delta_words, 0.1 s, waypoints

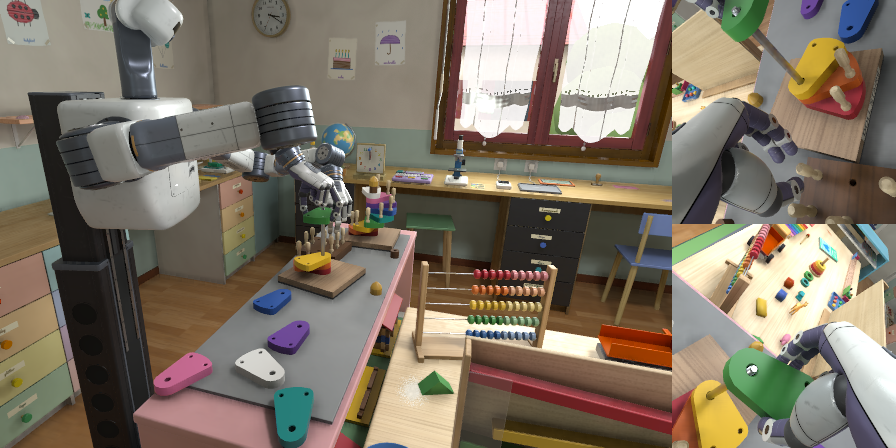R -38 314 1010, 2 100 -3, 98 -2 -22, 53, tips 15 13 124, 24 79 125, 6 82 125, -10 43 56, -22 42 51. L -7 406 1177, 0 100 0, -22 0 98, 21, tips 15 -28 124, 24 -65 126, 6 -65 125, -10 -40 66, -21 -39 59. Base. Camera 1322, 0 32 95, 100 -1 0

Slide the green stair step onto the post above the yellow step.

R down 29 close 14t502520497i499491499m500488498r500500500l500500500 L down 23 near 2 tipaway 0 open 1t500501501i500500500m500500500r500499499l500500500 B500500500
